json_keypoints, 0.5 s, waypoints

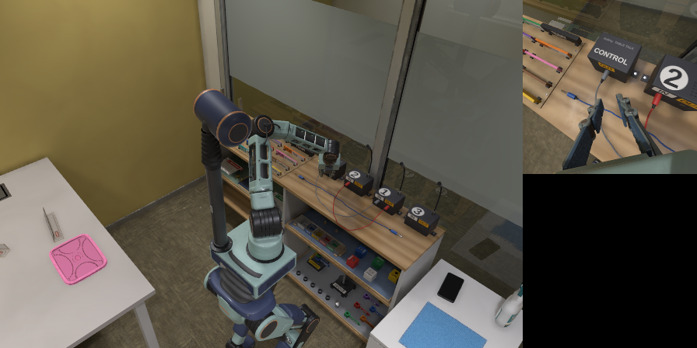R 592 149 94, 38 31 -87, 64 -76 1, 31. Base. Camera -691 -746 1351, 53 56 -63, 72 -69 -1
{"arm": {"points": [547.0, 111.9, 198.4, 576.0, 168.6, 93.6, 608.7, 129.8, 93.9]}, "base": [0.0, 0.0, 0.000]}

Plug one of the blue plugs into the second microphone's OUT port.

{"arm": {"points": [561.6, 155.2, 195.6, 555.9, 216.8, 89.7, 604.4, 201.8, 90.5]}}
